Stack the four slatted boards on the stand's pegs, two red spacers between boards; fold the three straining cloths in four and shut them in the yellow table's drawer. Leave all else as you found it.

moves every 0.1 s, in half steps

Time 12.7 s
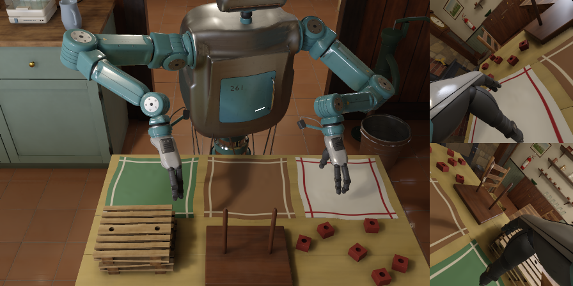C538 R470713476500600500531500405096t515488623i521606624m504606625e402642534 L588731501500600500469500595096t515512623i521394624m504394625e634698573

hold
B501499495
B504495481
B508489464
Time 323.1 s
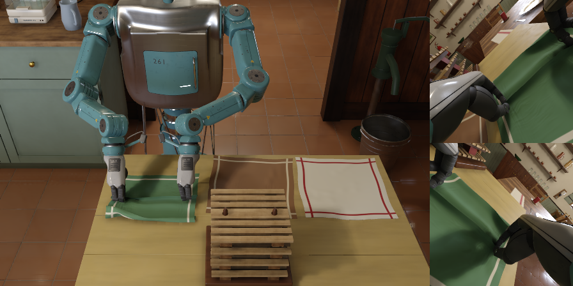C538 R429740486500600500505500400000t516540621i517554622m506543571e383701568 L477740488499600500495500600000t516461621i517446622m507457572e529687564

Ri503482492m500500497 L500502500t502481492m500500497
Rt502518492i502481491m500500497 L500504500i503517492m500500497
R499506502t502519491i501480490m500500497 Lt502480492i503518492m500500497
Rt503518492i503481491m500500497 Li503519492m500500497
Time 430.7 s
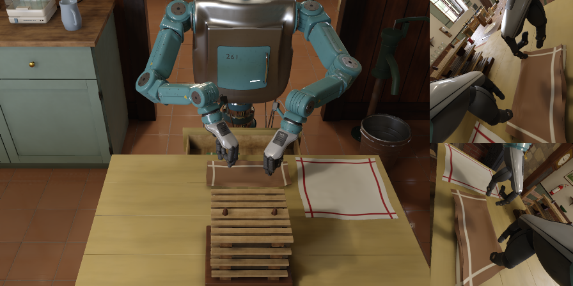C538 R507727515494600499567503426016t515525624i515568625m506544574e444699580 L544726506506600508564490576016t515475624i515431625m506457574e604681575

R518498520491470496500 L485498505493530506500
R518500518490470498500 L485498505493530506500
R519500517490470498500 L483498504493530506500
R521498517490470498500 L483498504493530506500
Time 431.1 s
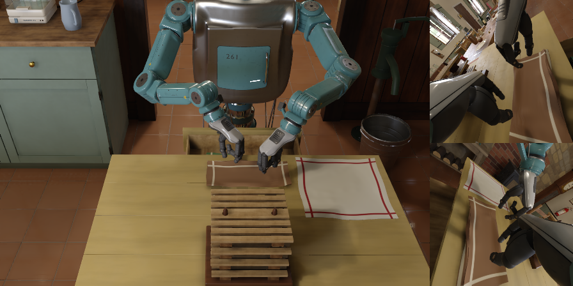C538 R512726519497599490582497443016t515525624i515568625m506544574e442700581 L540726507503600501580497560016t515475624i515431625m506457574e604682575

R519498517492470499500 L483500504496530505500
R519500517492470499500 L483500504497528503500
R520500515494472500500 L483500504497528503500
R520500515493474501500 L482500506497526501500
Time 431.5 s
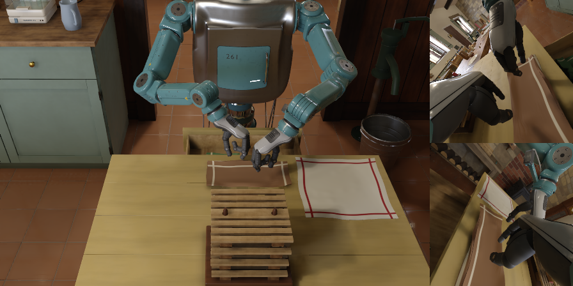C538 R516726522500599484592494462016t515525624i515568625m506544574e441701582 L537726508500600498591501541016t515475624i515431625m506457574e600683575

R521500513492476503500 L481502503496524500500
R519504512494476504500 L480502502496524500500
R520508510494476504500 L481508503498524499500
R520512510494478504500 L479512504498524499500
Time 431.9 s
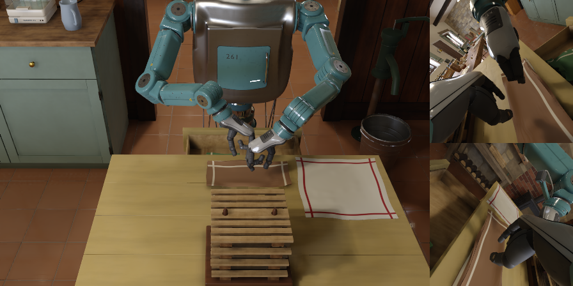C538 R521727525500598479598495480016t515525624i515568625m506544574e443700581 L533727508500600496597501524016t515475624i515431625m506457574e595683573

R520516510494478504500 L479516504496522498500
R521520511494478504500 L479520504496522498500
R522522509494480504500 L479522504496520498500
R518522508493482506500 L480520502496518498500
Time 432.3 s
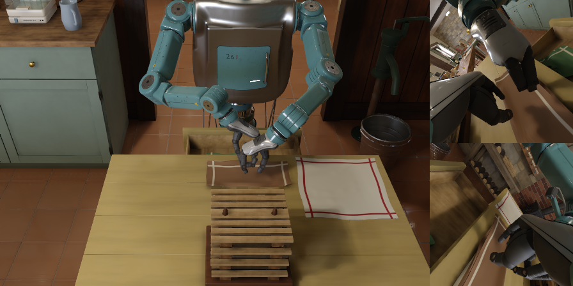C538 R525731526501597475600498494016t515525624i515568625m506544574e446701580 L528731509500600493600501510016t515475624i515431625m506457574e588683573

R515516506496486505500 L482516501496514498500
R511510505497492503500 L488510502498510499500
R506506502497496501500
L498500499
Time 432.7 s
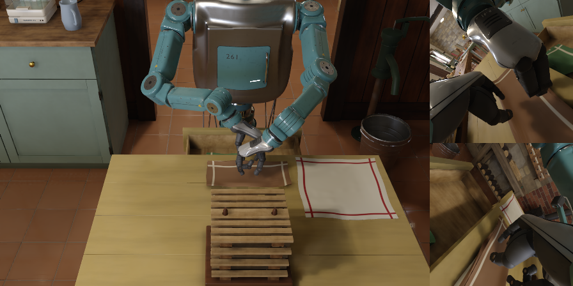C538 R527734527500596472600500502016t515525624i515568625m506544574e448702580 L526733509500600492600501502016t515475624i515431625m506457574e583683573

hold
hold
R499502497 L500504500
R499506497 L500508500
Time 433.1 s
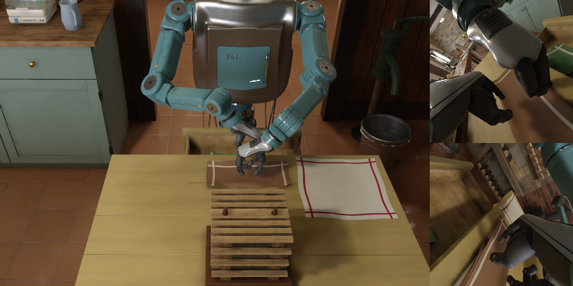C538 R527734527500596472600500502016t515525624i515568625m506544574e448702580 L526733509500600492600500502016t515475624i515431625m506457574e583683573

R500512496 L499512497
R500516496 L499514497
R500516496 L499516497
R500514496 L499516497
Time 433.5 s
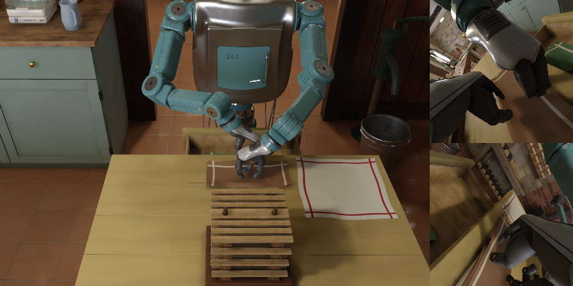C538 R527737526500596472600500502016t515525624i515568625m506544574e448703581 L526737509500600492600500502016t515475624i515431625m506457574e581684573

R500512496 L497512497
R499508497 L499508497
hold
L500500500
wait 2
R500502500
